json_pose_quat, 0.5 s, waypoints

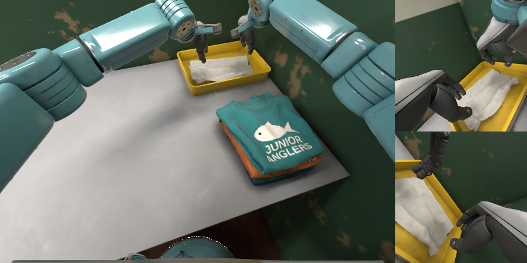R 769 -174 123, 12 -27 -96, 98 21 6, 30, tips 15 24 124, 21 69 125, 4 70 125. L 724 -20 122, 13 -26 -96, -99 3 -14, 30, tips 15 -24 124, 21 -69 125, 4 -69 126. Base. Head 0 56. Camera 187 0 459, 56 0 -83, 0 -100 0
{"right": {"position": [0.769, -0.174, 0.123], "rotation": [0.133, 0.625, 0.766, -0.066], "gripper": 0.030, "thumb": [0.015, 0.024, 0.124], "index": [0.021, 0.069, 0.125], "middle": [0.004, 0.070, 0.125]}, "left": {"position": [0.724, -0.020, 0.122], "rotation": [0.046, 0.682, -0.716, 0.141], "gripper": 0.030, "thumb": [0.015, -0.024, 0.124], "index": [0.021, -0.069, 0.125], "middle": [0.004, -0.069, 0.126]}, "base": [0.000, 0.000, 0.000], "head": [0.000, 0.980]}

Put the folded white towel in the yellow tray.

{"right": {"position": [0.766, -0.153, 0.164], "rotation": [0.132, 0.624, 0.768, -0.049], "gripper": 0.045, "thumb": [0.015, 0.018, 0.124], "index": [0.021, 0.076, 0.125], "middle": [0.004, 0.076, 0.125]}, "left": {"position": [0.716, 0.007, 0.163], "rotation": [0.031, 0.686, -0.714, 0.135], "gripper": 0.043, "thumb": [0.015, -0.019, 0.124], "index": [0.021, -0.074, 0.125], "middle": [0.004, -0.074, 0.126]}, "head": [0.001, 0.978]}
